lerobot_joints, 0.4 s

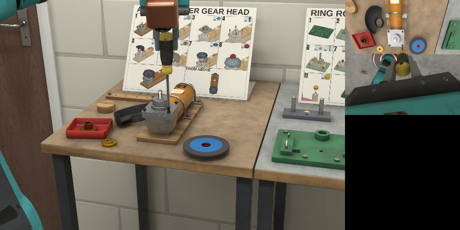R joints 46 -19 102 0 97 135, 331 -278 258, 0 0 -100, -2 -100 0, 31. Camera -780 -347 532, 92 5 -38, 4 -100 -3
{"j1.pos": 45.7, "j2.pos": -19.0, "j3.pos": 101.6, "j4.pos": -0.1, "j5.pos": 97.3, "j6.pos": 135.4, "grip.pos": 28}

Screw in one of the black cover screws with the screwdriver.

{"j1.pos": 45.7, "j2.pos": -18.8, "j3.pos": 100.8, "j4.pos": -0.2, "j5.pos": 97.9, "j6.pos": 112.2, "grip.pos": 20}
